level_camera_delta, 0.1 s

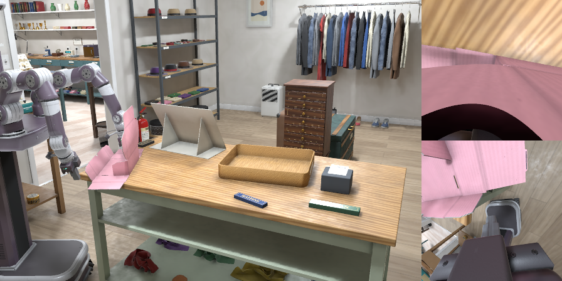R -643 696 1727, 9 90 42, -3 43 -90, 0. L -468 717 2068, 14 99 0, -3 1 -100, 7. Base. Camera 1514, -1 30 96, 100 2 0

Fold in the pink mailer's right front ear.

R509511532500500500500 L501506500500500500501 B500500500
